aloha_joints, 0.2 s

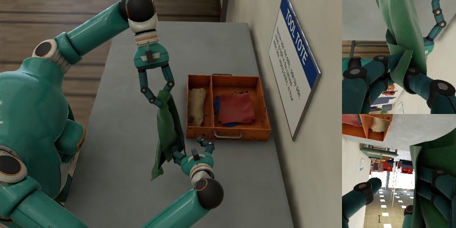R joints 72 43 -21 80 120 -82 -159, 534 -50 244, -17 92 -34, -95 -24 -17, 44, tips 0 -31 145, 12 30 147, -12 30 147. L joints 125 51 -55 96 -71 82 86, 449 -46 416, 22 -52 -83, 98 13 18, 0, tips 0 2 145, 12 -4 147, -12 -4 147. Torso joints 439. Base. Camera 500 -693 1022, -2 70 -71, 100 3 0
[2.184, 0.891, -0.955, 1.668, -1.245, 1.430, 1.500, 0.00, 0.000, 0.002, 0.145, 0.012, -0.004, 0.147, -0.012, -0.004, 0.147, 1.252, 0.754, -0.369, 1.388, 2.090, -1.432, -2.770, 0.35, 0.000, -0.031, 0.145, 0.012, 0.030, 0.147, -0.012, 0.030, 0.147, 0.439, 0.000, 0.000, 0.000]

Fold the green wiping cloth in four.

[2.184, 0.891, -0.955, 1.668, -1.245, 1.431, 1.500, 0.00, 0.000, -0.027, 0.125, 0.012, 0.021, 0.132, -0.012, 0.022, 0.132, 1.251, 0.742, -0.373, 1.406, 2.079, -1.417, -2.754, 0.35, 0.000, -0.031, 0.145, 0.012, 0.030, 0.147, -0.012, 0.030, 0.146, 0.440, 0.000, 0.000, 0.000]
